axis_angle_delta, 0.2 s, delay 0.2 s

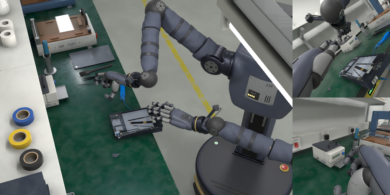R 429 -595 947, 49 -51 -71, -36 -86 36, 31, tips 15 15 108, 16 79 109, 7 43 75, -10 40 66, -21 39 59. L 420 -294 888, 3 -61 -79, -4 79 -61, 28, tips 56 -104 75, 27 -144 97, 4 -150 106, -18 -145 98, -40 -123 85. Camera 1495 156 2207, -63 -32 -71, -44 90 -1

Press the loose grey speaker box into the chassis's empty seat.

done
